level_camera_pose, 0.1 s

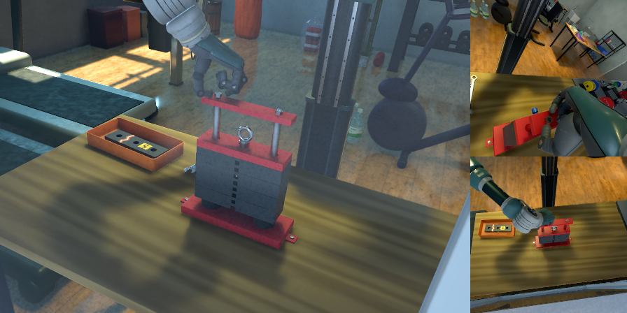R -9 318 788, 0 100 0, 94 0 35, 12, tips 17 28 106, 17 67 107, 7 44 69, -10 41 60, -22 41 54. Base. Camera 1395, 4 49 87, 100 -7 0
R498580447500600500594500535012t500500500i500500500m500500500r500500500l500500500 B500500500

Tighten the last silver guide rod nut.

R498579447500600500564500577012i500499500m500500504r500499503l501499502
